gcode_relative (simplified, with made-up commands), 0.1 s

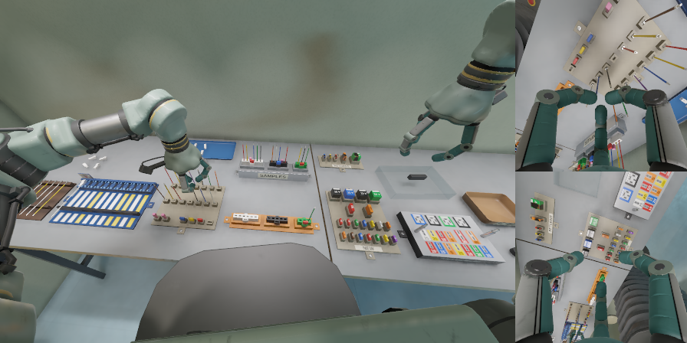R 395 -426 289, 0 0 -100, -93 36 0, 58, tips 0 -37 146, 32 19 147, -32 18 147. L 460 158 136, 0 0 -100, 53 85 0, 14, tips 0 15 132, 13 -8 133, -13 -8 132. Base. Camera 104 -8 569, 67 -6 -74, -9 -100 0

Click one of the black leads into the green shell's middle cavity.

T2 G91 G1 X1.0 Y2.6 Z-3.5 A0.0 B0.0 C0.0 S14.2
